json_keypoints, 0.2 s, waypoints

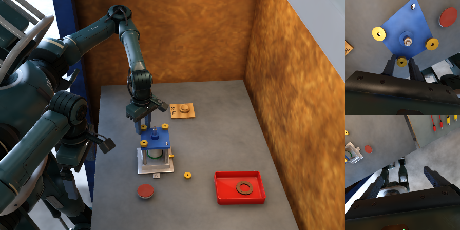R 299 -186 366, 0 0 -100, 0 -100 0, 110. L 341 241 136, 0 0 -100, -54 -84 0, 34. Base. Camera 610 -768 1105, -12 74 -66, 98 17 2
{"right": {"points": [299.0, -186.5, 485.5, 299.0, -121.4, 365.6, 299.0, -251.4, 365.5]}, "left": {"points": [341.4, 240.3, 255.5, 326.5, 218.0, 135.5, 355.5, 263.6, 135.6]}, "base": [0.0, 0.0, 0.000]}

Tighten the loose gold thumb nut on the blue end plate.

{"right": {"points": [299.0, -186.4, 485.6, 299.0, -121.3, 365.6, 299.0, -251.3, 365.6]}, "left": {"points": [341.6, 240.5, 255.5, 339.2, 213.8, 135.5, 342.9, 267.7, 135.6]}, "base": [0.1, -0.1, 0.000]}
